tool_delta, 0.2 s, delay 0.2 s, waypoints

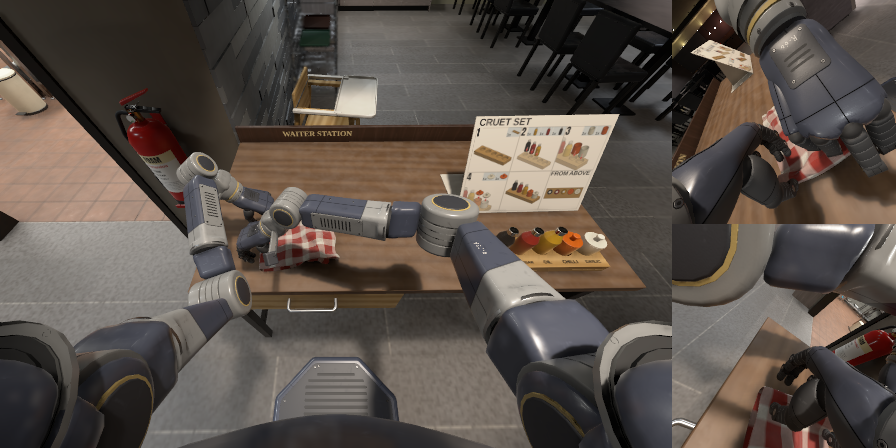R -208 597 311, 0 100 0, -100 0 6, 32, tips 15 23 124, 24 70 125, 6 71 125, -10 40 66, -21 39 60. L -209 596 420, 0 100 0, -100 0 -7, 33, tips 15 -23 124, 24 -70 125, 6 -70 125, -10 -40 66, -21 -39 60. Base. Head 0 54. Camera 1452, 0 81 58, 100 0 0

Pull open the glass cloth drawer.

R486436447499500524501t500500500i500501500m500501500r500500500l500500500 L504528451504498475501t500500500i500500500m500499500l500500500 B501500500
